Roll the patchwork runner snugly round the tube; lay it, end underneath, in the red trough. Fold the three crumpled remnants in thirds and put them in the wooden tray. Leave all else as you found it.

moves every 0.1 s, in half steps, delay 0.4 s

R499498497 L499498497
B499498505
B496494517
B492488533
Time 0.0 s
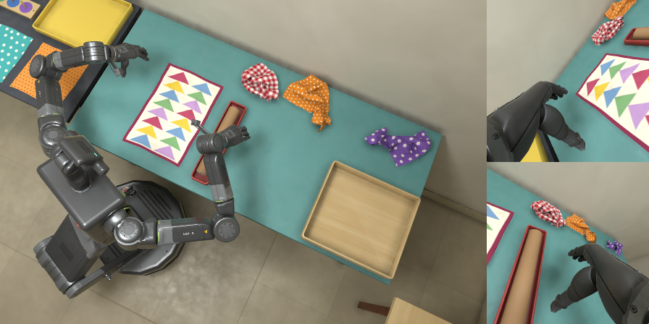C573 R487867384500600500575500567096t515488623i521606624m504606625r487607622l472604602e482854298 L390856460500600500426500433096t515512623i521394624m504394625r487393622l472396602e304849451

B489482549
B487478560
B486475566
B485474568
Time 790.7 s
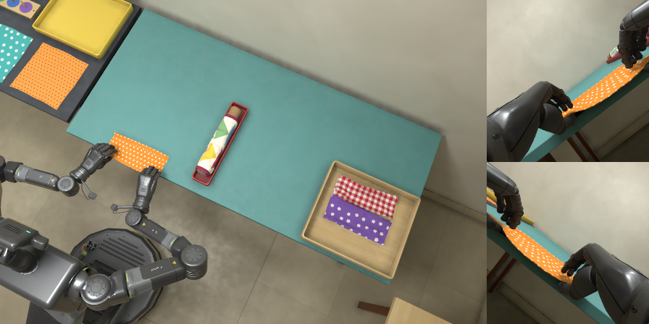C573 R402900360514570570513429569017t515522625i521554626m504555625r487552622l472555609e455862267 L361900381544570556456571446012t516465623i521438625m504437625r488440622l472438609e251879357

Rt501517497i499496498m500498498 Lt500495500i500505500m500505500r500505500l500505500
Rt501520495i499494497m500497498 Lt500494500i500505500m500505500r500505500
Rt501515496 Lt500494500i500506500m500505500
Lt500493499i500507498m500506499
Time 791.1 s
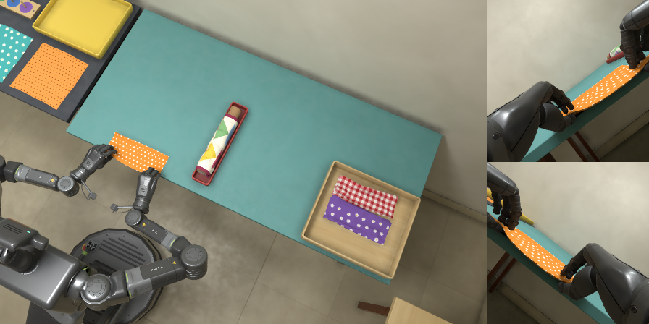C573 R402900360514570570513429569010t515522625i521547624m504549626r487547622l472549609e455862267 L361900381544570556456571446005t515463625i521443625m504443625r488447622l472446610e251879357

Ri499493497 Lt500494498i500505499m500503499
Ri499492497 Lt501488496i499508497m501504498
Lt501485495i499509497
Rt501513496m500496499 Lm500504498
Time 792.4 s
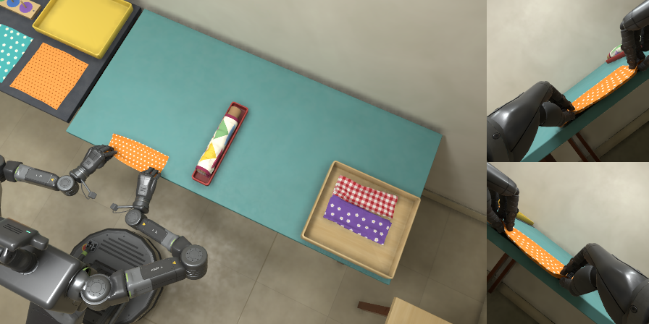C573 R402899361514570570513429569000t516533624i522547625m504547625r487547622l472549609e455861266 L361899381544571555456571445000t515459626i521446627m504449626r488453622l472451610e251878357

R508468515498500499500 L508466515499500502500t501484494
R507464517497500501500 L507464517
R508460518 L508460518499500502500t501483494
R510456519497500501500 L509456521497500501500m501505498e511470517
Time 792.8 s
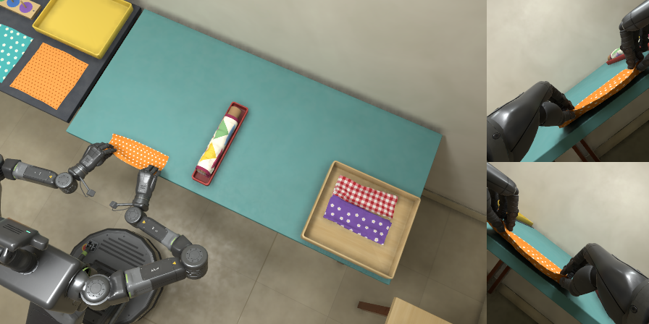C573 R403895362513571569514430570000t516533624i522547625m504547625r487547622l472549609e456859267 L362895382544572554455570444000t515458625i521445627m504448626r488453622l472451610e251876359

R509454521 L509454521497500501500t501482494
R509450521497500501500 L509454521
R509452521e502464508 L509452521499500502500t501482493i499512495
R509450521497500501500 L509448521499500502500
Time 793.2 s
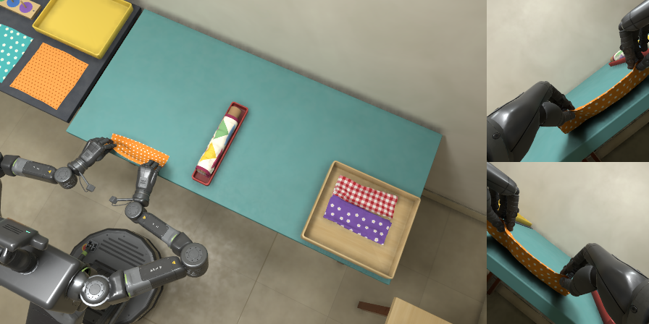C573 R404889366513572568514431571000t516533624i522547625m504547625r487547622l472549609e456854268 L363889386543573553454569444000t515459625i521446627m504449626r488453622l472451610e253872361

R508448518 L508446518498500504500
R508442515497500501500 L509442516
R508438515 L508438515497500501500i498512496e513458514
R506434514498500499500 L506436514
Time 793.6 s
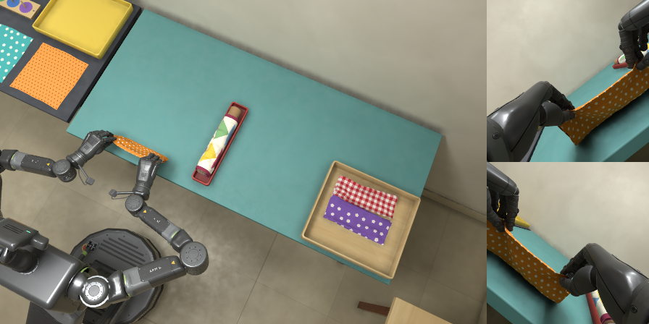C573 R407880370513574566514432572000t516533624i522547625m504547625r487547622l472549609e457848269 L365880390543574552454568443000t516458626i522446627m504448626r488453622l472451610e255866364

R506434514498500499500e498456504 L506434514497500501500
R506434514497500501500e494454506 L506434514
R507438513497500501500 L507438513499500502500
R505442512 L505444512499500502500
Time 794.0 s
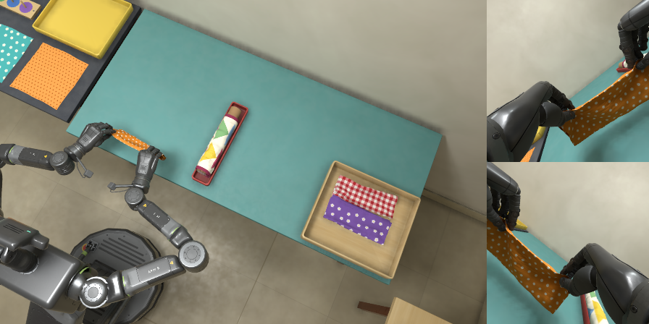C573 R408869374512575565514434574000t516533624i522547625m504547625r487547622l472549609e457841270 L367869394542575551452566442000t516458625i522446627m504448626r488453622l472451610e257860367

R502454508498500499500 L504454509
R502464505 L503464506
R501478503 L503478504
R502488501 L500488500
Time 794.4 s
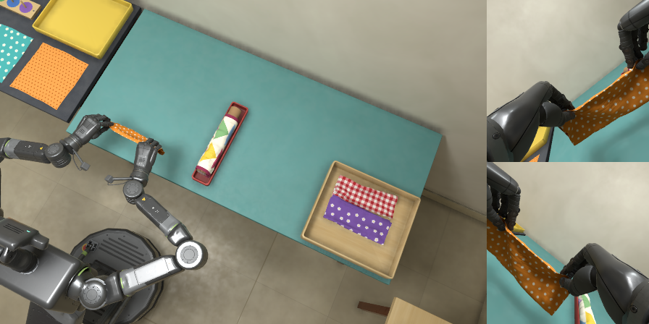C573 R410857377512576564515435575000t516533624i522547625m504547625r487547622l472549609e456832271 L369857397541576550452565441000t516459625i522446627m504449626r488453622l472451610e260852369

R500494500
hold
hold
L498498499
